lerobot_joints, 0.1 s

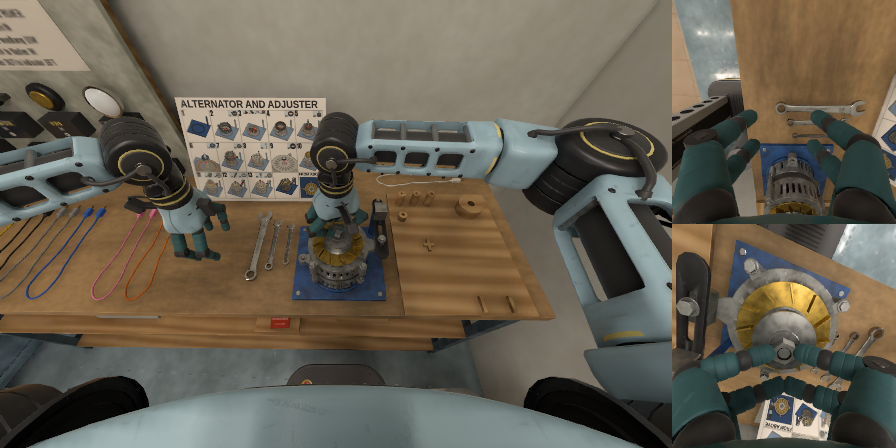R joints 93 18 -94 100 -89 86 151, 418 3 148, 1 1 -100, -34 94 0, 14, tips 19 -15 108, 19 16 108, -19 6 108, -19 -6 108. L joints 108 73 -107 128 -86 86 54, 379 260 164, 1 0 -100, 100 0 1, 55, tips 19 35 132, 19 -36 131, -19 -35 131, -19 35 131. Torso joints 739. Base. Head 0 54. Camera 126 1 577, 58 0 -81, 0 -100 0
{"right_j1.pos": 92.9, "right_j2.pos": 18.4, "right_j3.pos": -93.9, "right_j4.pos": 99.9, "right_j5.pos": -88.5, "right_j6.pos": 85.9, "right_j7.pos": 151.4, "right_grip.pos": 13, "right_thumb_x.pos": 18.6, "right_thumb_y.pos": -14.9, "right_thumb_z.pos": 107.9, "right_index_x.pos": 18.6, "right_index_y.pos": 15.6, "right_index_z.pos": 107.9, "right_middle_x.pos": -18.6, "right_middle_y.pos": 5.7, "right_middle_z.pos": 107.6, "right_ring_x.pos": -18.6, "right_ring_y.pos": -6.0, "right_ring_z.pos": 107.7, "left_j1.pos": 108.2, "left_j2.pos": 72.6, "left_j3.pos": -107.4, "left_j4.pos": 128.0, "left_j5.pos": -86.2, "left_j6.pos": 86.4, "left_j7.pos": 54.2, "left_grip.pos": 49, "left_thumb_x.pos": 18.7, "left_thumb_y.pos": 35.5, "left_thumb_z.pos": 131.5, "left_index_x.pos": 18.6, "left_index_y.pos": -35.6, "left_index_z.pos": 131.3, "left_middle_x.pos": -18.6, "left_middle_y.pos": -35.2, "left_middle_z.pos": 131.1, "left_ring_x.pos": -18.6, "left_ring_y.pos": 34.6, "left_ring_z.pos": 131.1, "t1.pos": 738.8, "forward.pos": 0.0, "left.pos": 0.0, "turn_left.pos": 0.0, "pan.pos": 0.1, "tilt.pos": 54.4}

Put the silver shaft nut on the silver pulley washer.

{"right_j1.pos": 92.9, "right_j2.pos": 18.3, "right_j3.pos": -94.0, "right_j4.pos": 99.9, "right_j5.pos": -88.6, "right_j6.pos": 85.8, "right_j7.pos": 151.7, "right_grip.pos": 15, "right_thumb_x.pos": 18.6, "right_thumb_y.pos": -16.9, "right_thumb_z.pos": 108.0, "right_index_x.pos": 18.6, "right_index_y.pos": 17.6, "right_index_z.pos": 108.0, "right_middle_x.pos": -18.6, "right_middle_y.pos": 7.8, "right_middle_z.pos": 107.8, "right_ring_x.pos": -18.6, "right_ring_y.pos": -8.1, "right_ring_z.pos": 107.8, "left_j1.pos": 108.1, "left_j2.pos": 72.6, "left_j3.pos": -107.4, "left_j4.pos": 128.0, "left_j5.pos": -86.2, "left_j6.pos": 86.4, "left_j7.pos": 54.2, "left_grip.pos": 49, "left_thumb_x.pos": 18.7, "left_thumb_y.pos": 36.1, "left_thumb_z.pos": 131.4, "left_index_x.pos": 18.6, "left_index_y.pos": -35.5, "left_index_z.pos": 131.4, "left_middle_x.pos": -18.6, "left_middle_y.pos": -35.1, "left_middle_z.pos": 131.3, "left_ring_x.pos": -18.6, "left_ring_y.pos": 34.3, "left_ring_z.pos": 131.2, "t1.pos": 738.8, "forward.pos": 0.0, "left.pos": 0.1, "turn_left.pos": 0.0, "pan.pos": 0.0, "tilt.pos": 54.4}
